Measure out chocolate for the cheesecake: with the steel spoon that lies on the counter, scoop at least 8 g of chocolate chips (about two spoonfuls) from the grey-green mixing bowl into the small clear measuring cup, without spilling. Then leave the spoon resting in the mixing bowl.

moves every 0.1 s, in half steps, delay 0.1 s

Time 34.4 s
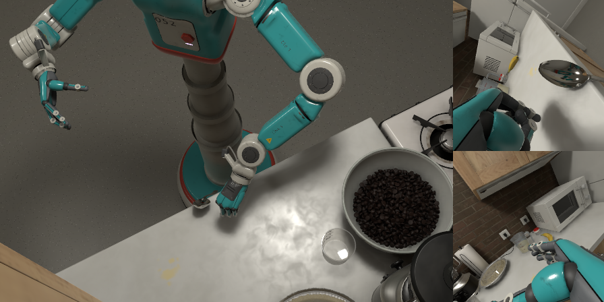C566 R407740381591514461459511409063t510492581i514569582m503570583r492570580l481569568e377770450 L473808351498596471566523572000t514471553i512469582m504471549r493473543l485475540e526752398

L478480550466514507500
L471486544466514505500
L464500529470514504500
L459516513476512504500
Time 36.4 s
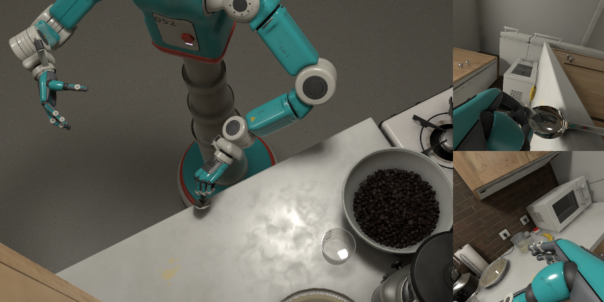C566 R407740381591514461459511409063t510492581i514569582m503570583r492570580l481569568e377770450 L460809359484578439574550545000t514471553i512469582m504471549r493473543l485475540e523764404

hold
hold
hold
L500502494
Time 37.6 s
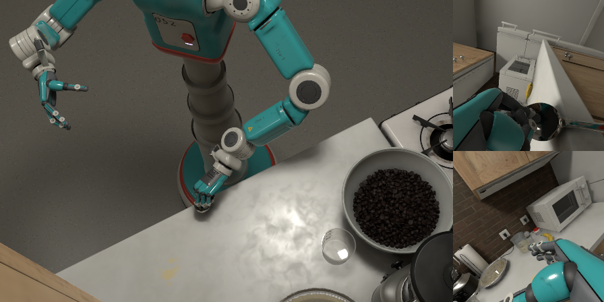C566 R407740381591514461459511409063t510492581i514569582m503570583r492570580l481569568e377770450 L459813354484581443573548549000t514471553i512469582m504471549r493473543l485475540e520765401

L501512488528494502500
L501510488528494502500
L499508488526496502500
L499504492516498501500
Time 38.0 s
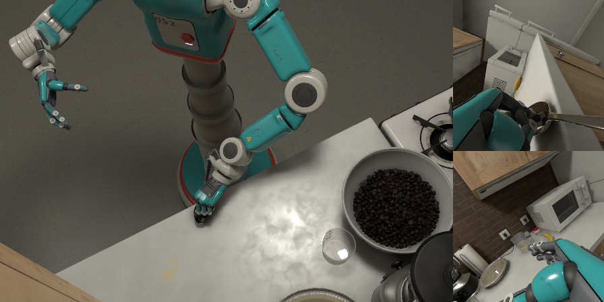C566 R407740381591514461459511409063t510492581i514569582m503570583r492570580l481569568e377770450 L459816351485590460570538560000t514471553i512469582m504471549r493473543l485475540e517763398

L502504498
Li499498501
L502504500
hold
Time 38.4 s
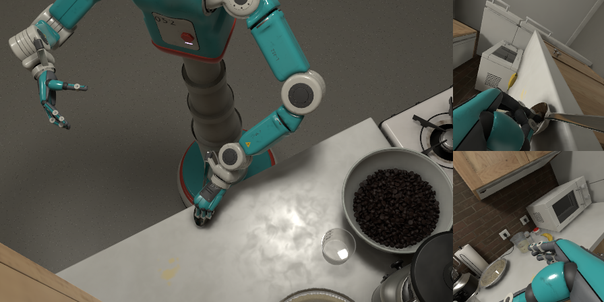C566 R407740381591514461459511409063t510492581i514569582m503570583r492570580l481569568e377770450 L459816351485593466570534563000t514471553i512470582m504471549r493473543l485475540e516761396

hold
L507502489500484500500
L514502479500470500500
L518502477500464500500i499497501
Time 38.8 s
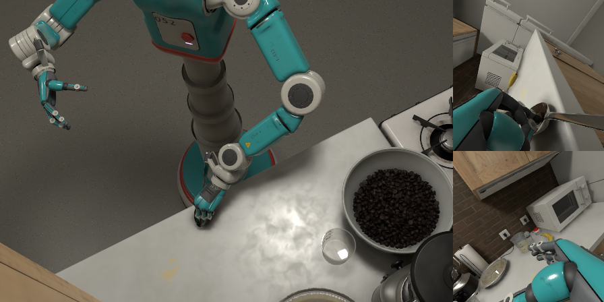C566 R407740381591514461459511409063t510492581i514569582m503570583r492570580l481569568e377770450 L459816350486593466567534566000t514471553i512470582m504471549r493473543l485475540e516761396

L521502480500462500500
L525502486500460500500i499497501
L527502490500460500500e490506499
L529502492500462498500e490504497
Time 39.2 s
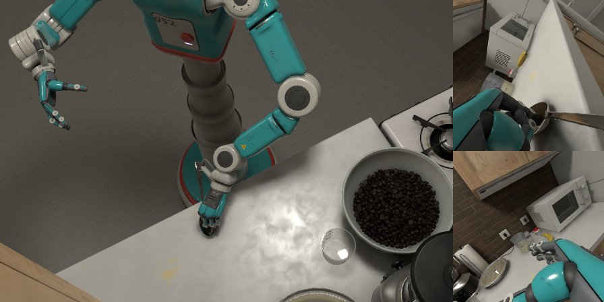C566 R407740381591514461459511409063t510492581i514569582m503570583r492570580l481569568e377770450 L464816345497593464544534583000t514471553i511467583m504471549r493473543l485475540e514763395

L529502492498462498500
L532502498498462500500i500501500
L530502502500464500500
L522502502500476500500
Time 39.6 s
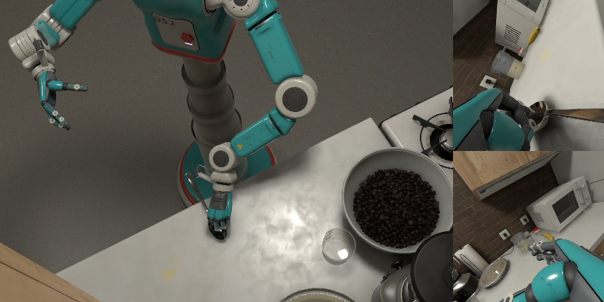C566 R407740381591514461459511409063t510492581i514569582m503570583r492570580l481569568e377770450 L469816343506593464524534591000t514471553i511466583m504471549r493473543l485475540e513764396

Li500502499
hold
hold
hold
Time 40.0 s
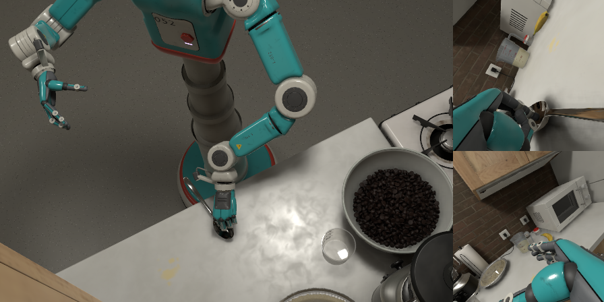C566 R407740381591514461459511409063t510492581i514569582m503570583r492570580l481569568e377770450 L471816343509593465514534593000t514471553i511466583m504471549r493473543l485475540e513765396

L504486502i500503499
L502470504
L497460508498508500500i501504499
L489462517498516502500i500502500
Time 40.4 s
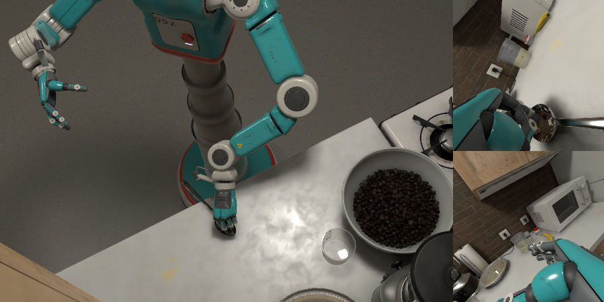C566 R407740381591514461459511409063t510492581i514569582m503570583r492570580l481569568e377770450 L471813343509593465514534593000t514471553i511468582m504471549r493473543l485475540e514763396

L484468523496526502500i500500501
L478478528496532502500
L476484530496536504500
L474490530498538504500
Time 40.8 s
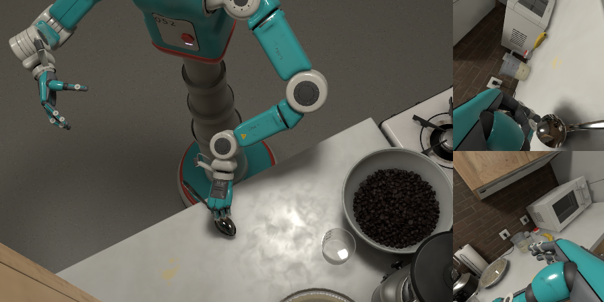C566 R407740381591514461459511409063t510492581i514569582m503570583r492570580l481569568e377770450 L468807347502592462529536589000t514471553i512469582m504471549r493473543l485475540e518760397

L474492530498538504500e510488501
L474494530496538504500e508488499
L474496530496536504500i500501500
L474500530496536504500
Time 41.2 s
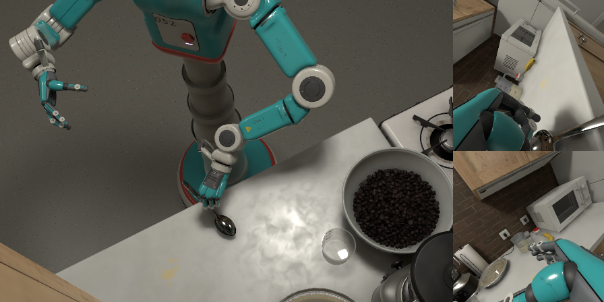C566 R407740381591514461459511409063t510492581i514569582m503570583r492570580l481569568e377770450 L462805353487591462553539575000t514471553i512469582m504471549r493473543l485475540e522758398

L474504530498538504500i500499500
L476508530498538504500i500499500
L476512530496536504500
L474516530496536504500
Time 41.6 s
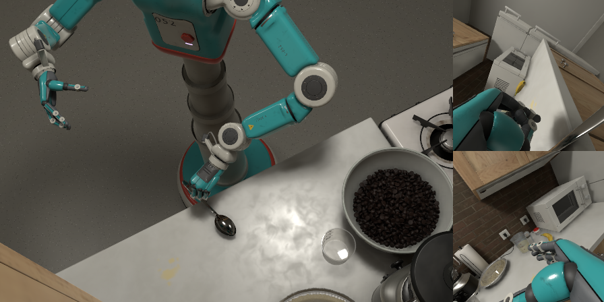C566 R407740381591514461459511409063t510492581i514569582m503570583r492570580l481569568e377770450 L456806359475590465570542558000t514471553i512470582m504471549r493473543l485475540e522759399

L474520528496536504500i500499500
L476520526498534504500
L485514517498522502500
Li499497501
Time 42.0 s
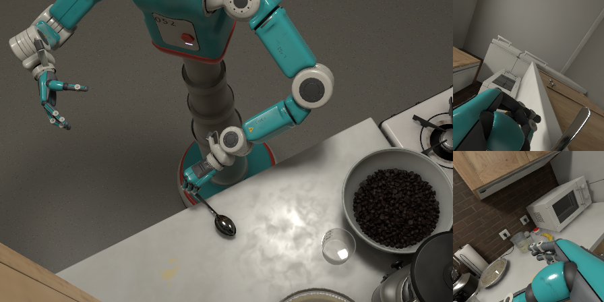C566 R407740381591514461459511409063t510492581i514569582m503570583r492570580l481569568e377770450 L451810364465589470580545540000t514471553i512470582m504471549r493473543l485475540e521762400

L500500504
Li500499500
hold
Lt502499501i500496501m500500501
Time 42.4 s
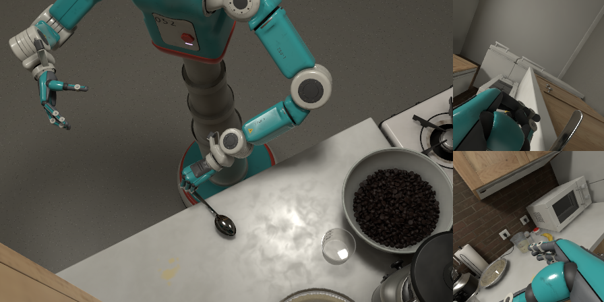C566 R407740381591514461459511409063t510492581i514569582m503570583r492570580l481569568e377770450 L450811365464589471581545537000t514471553i511468582m504471549r493473543l485475540e521763400

Lt509491504i498479503m500501510r500501505
Lt517481505i499457498m499481530r499495522l500501509
Lt520474502i504444485m499446529r497468535l495485526
Lt516472494i506455481m499433509r495438521l488456524
